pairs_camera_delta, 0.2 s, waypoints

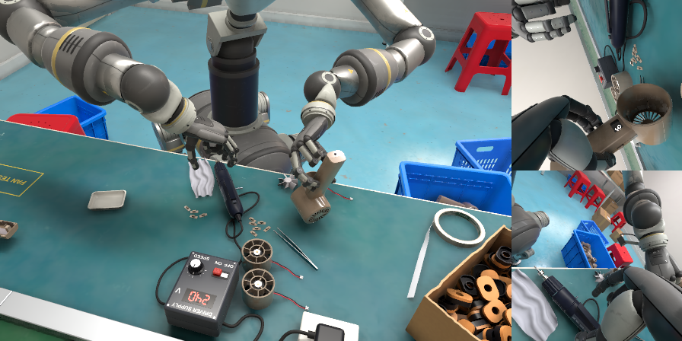R -87 -19 736, 0 79 61, 92 -25 32, 29, tips 12 9 104, 18 70 106, 3 31 52, -11 70 102, -23 72 92. L 117 17 673, 40 86 -31, 86 -25 44, 26, tips 14 -18 105, 21 -57 105, 5 -57 105, -8 -36 47, -18 -35 43. Camera 1316, 2 -76 -65

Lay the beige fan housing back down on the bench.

R: position x=-31 y=-18 z=-24 rotation rx=+0.1 ry=+0.0 rz=+0.0 grip=-1 thumb thumb_x=+0 thumb_y=+1 thumb_z=+0 index index_x=+0 index_y=+0 index_z=+0 middle middle_x=+0 middle_y=+0 middle_z=+0 ring ring_x=+0 ring_y=+0 ring_z=+0 little little_x=+1 little_y=+0 little_z=+0 | L: position x=-2 y=-1 z=+2 rotation rx=+6.8 ry=-5.9 rz=+3.1 grip=-15 thumb thumb_x=+3 thumb_y=-28 thumb_z=-9 index index_x=-3 index_y=+15 index_z=-5 middle middle_x=+0 middle_y=+12 middle_z=-5 ring ring_x=+0 ring_y=+1 ring_z=+0 little little_x=+0 little_y=+0 little_z=+0
